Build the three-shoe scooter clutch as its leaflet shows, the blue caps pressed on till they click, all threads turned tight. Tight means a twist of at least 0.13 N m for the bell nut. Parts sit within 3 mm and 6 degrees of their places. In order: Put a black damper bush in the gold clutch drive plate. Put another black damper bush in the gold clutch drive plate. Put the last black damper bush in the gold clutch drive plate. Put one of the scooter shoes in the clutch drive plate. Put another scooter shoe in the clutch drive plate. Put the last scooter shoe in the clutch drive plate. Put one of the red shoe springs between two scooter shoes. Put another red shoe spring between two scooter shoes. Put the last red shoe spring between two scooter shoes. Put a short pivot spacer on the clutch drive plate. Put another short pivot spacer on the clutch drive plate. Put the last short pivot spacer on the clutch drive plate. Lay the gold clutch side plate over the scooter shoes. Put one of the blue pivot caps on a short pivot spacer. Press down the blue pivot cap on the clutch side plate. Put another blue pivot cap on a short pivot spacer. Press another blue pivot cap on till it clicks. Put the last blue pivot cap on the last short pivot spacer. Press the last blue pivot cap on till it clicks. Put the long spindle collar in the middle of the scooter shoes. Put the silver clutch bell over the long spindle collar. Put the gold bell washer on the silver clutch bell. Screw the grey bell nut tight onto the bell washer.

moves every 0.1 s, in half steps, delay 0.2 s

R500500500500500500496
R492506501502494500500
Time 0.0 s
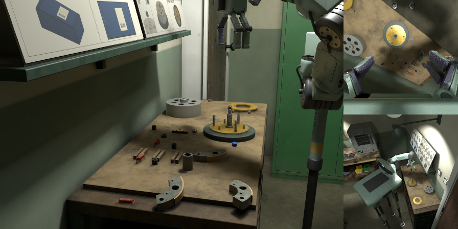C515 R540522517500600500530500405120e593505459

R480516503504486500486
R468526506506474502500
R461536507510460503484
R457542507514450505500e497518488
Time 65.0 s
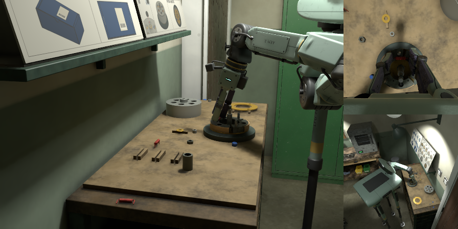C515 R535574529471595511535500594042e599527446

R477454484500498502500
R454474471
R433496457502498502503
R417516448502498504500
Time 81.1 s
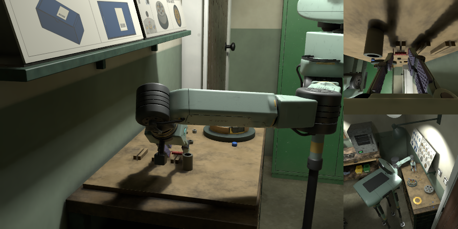C515 R502583473520565574404500527036e577551447

hold
R500504500500500500510
R500504500500500500506
hold
hold
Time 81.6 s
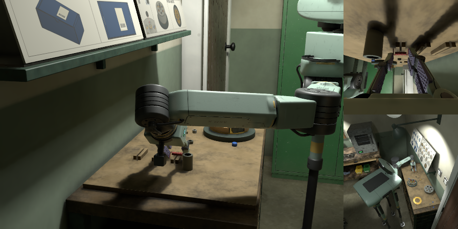C515 R502583473520565574404500527039e577551447

hold
hold
hold
R502484504498500500500
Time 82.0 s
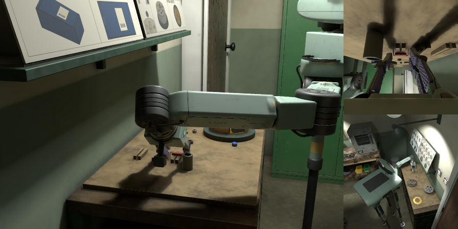C515 R501583473520565574404500527042e577551447

R501468508494500502500
R503460510482500505500
R503468508469500508503
R502480506455498513503
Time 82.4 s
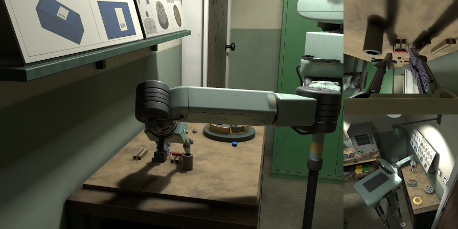C515 R502579474520567571404500527042e578547447

R500494502445498514500
R500500502443500516500
R500500502443500516500
R502500502441500516500e523442514
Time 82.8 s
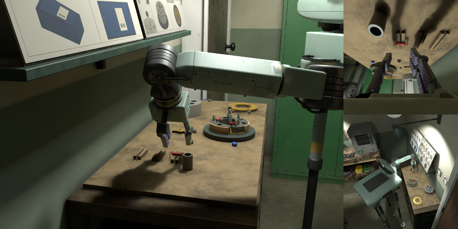C515 R502576475512588545403501526045e585532448

R502500502441500514500e513462511
R502502504441500516500e501480508
R500502506445500516503e496490506
R502502506449500514500e488502503
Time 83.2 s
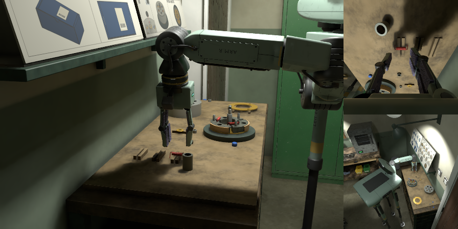C515 R502576476502600504403501526045e588523450

R502502506453500513500e481498507
R502506504467500508500
R500506502482500505500
R500506500
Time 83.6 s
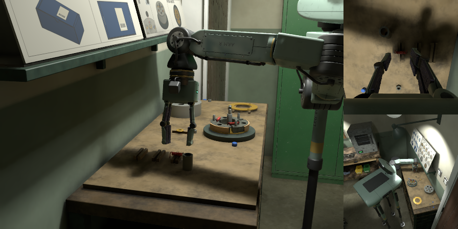C515 R503577477492595469403500526048e586523451

R500506500498500500500
hold
R500502500
hold
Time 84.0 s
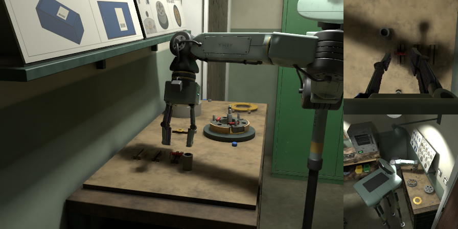C515 R503578477491593464403500526048e585522452

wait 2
R500508500
R500516500502502500500
R502522502
R502524502
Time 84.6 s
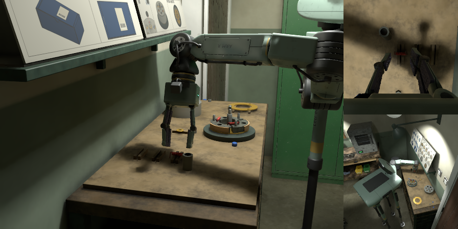C515 R503580477490593464403500526048e585523451

R500520500
R500514500
R500508500
hold
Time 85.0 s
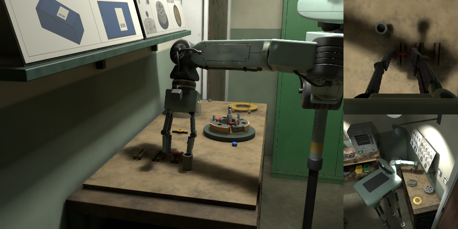C515 R503584477490593465404500526048e585524451

hold
R500498500500500500480
hold
hold
hold
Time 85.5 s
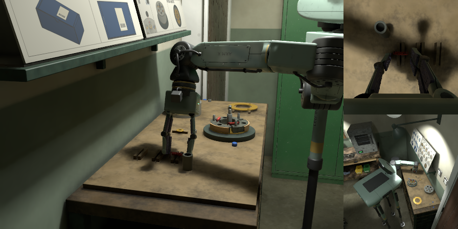C515 R503584478490593465404500526046e585525451

hold
hold
hold
hold
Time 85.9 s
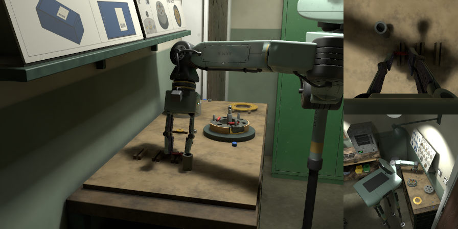C515 R503584477490593465404500526036e585525451

R511492517502502498500
R524482534
R540470553506508494500
R553464568511514491500
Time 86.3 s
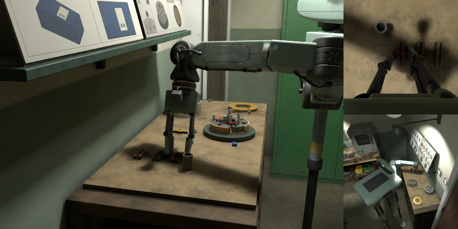C515 R504583480490593466404500527036e585523451

R563460577515520485500
R568460581519524483500
R570460581523526482500
R573462579524528480500e502512494
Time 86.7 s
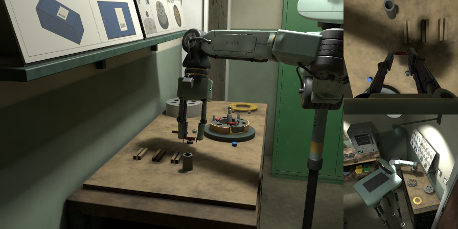C515 R516575494493596474408504538036e589521451

R572464581523528482500
R574466581525530484500
R574466581527530486500
R576470582527530486500
